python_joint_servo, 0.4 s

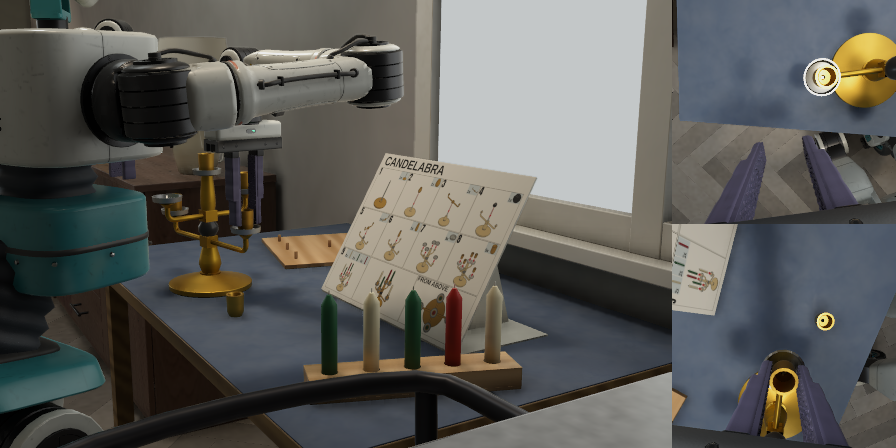R joints 96 25 -88 110 -83 92 -172, 384 -57 150, 0 0 -100, -97 24 0, 29. L joints 104 62 -86 120 -76 101 -131, 374 261 208, 0 0 -100, -19 -98 0, 44. Torso joints 260. Base. Camera -581 -980 401, 78 59 -19, 60 -80 0
right.servo_j([1.675, 0.439, -1.542, 1.914, -1.454, 1.605, -2.996])
right.gripper.move(0.029)
left.servo_j([1.823, 1.078, -1.509, 2.094, -1.323, 1.754, -2.285])
left.gripper.move(0.044)
torso.move(0.260)
base.move(0.000, 0.000, 0.000)

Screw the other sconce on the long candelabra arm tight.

right.servo_j([1.699, 0.440, -1.566, 1.915, -1.439, 1.583, -2.728])
right.gripper.move(0.000)
left.servo_j([1.824, 1.077, -1.509, 2.093, -1.322, 1.755, -2.285])
